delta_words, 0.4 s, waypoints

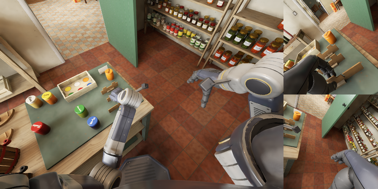R 215 380 270, 0 100 0, -18 0 98, 96, tips 15 -12 123, 21 106 124, 4 106 125, -13 107 122, -28 104 102. L -115 589 358, -6 100 7, 64 9 -76, 9, tips 15 -35 124, 24 -58 125, 6 -60 125, -10 -40 66, -22 -39 60. Base. Camera 1429, 0 83 56, 100 0 0

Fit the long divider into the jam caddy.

R right 0 tipaway 0 L cw 1 close 9t500494500i500508500m500507500r500500500l500500499 B500500500
